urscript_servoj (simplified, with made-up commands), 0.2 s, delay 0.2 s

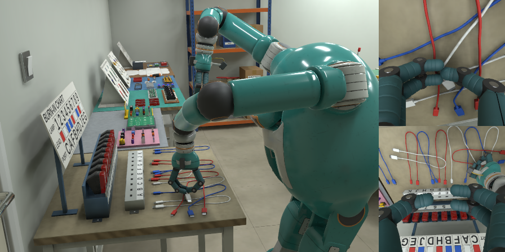R joints 122 78 -85 133 109 -81 -10, 341 -174 299, 18 0 -98, 1 100 1, 22, tips 0 -20 129, 12 19 131, -12 19 131. L joints 96 27 -98 92 88 -65 62, 409 -11 15, 0 1 -100, -92 39 0, 0, tips 0 7 129, 12 -6 130, -12 -6 130. Torso joints 479. Base. Camera 521 1140 587, -11 -95 -29, -99 12 -4
right: servoj([2.1247, 1.3641, -1.4864, 2.3226, 1.8994, -1.4163, -0.1830])
right: rq_move(210)
right: set_thumb([0.000, -0.020, 0.129])
right: set_index([0.012, 0.019, 0.131])
right: set_middle([-0.012, 0.019, 0.131])
left: servoj([1.6710, 0.4709, -1.7094, 1.6058, 1.5398, -1.1353, 1.0795])
left: rq_move(255)
left: set_thumb([0.000, 0.007, 0.129])
left: set_index([0.012, -0.006, 0.130])
left: set_middle([-0.012, -0.006, 0.130])
set_torso([0.479])
set_base([0.000, 0.000, 0.0000])

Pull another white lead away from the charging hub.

right: rq_move(211)
left: servoj([1.6564, 0.4623, -1.7158, 1.5955, 1.5302, -1.1299, 1.1011])
left: set_thumb([0.000, 0.005, 0.128])
left: set_index([0.012, -0.005, 0.130])
left: set_middle([-0.012, -0.004, 0.129])
set_base([0.000, 0.000, -0.0001])
